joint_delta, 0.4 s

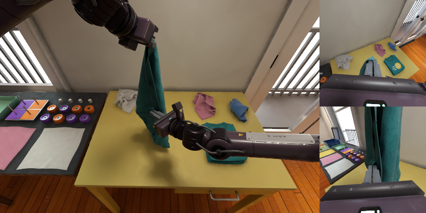R joints 74 45 -108 113 16 -29 73, 556 24 1070, 73 63 -29, 65 -76 1, 2. L joints 107 35 -72 98 -74 -8 122, 596 26 1337, 63 -41 -65, -55 -84 0, 2. Torso joints 820. Base. Head 0 45. Camera 139 0 1533, 70 0 -71, 0 -100 0

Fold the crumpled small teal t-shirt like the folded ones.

R603588539539292617598501 L501546494484520602380498 T499 B500500500
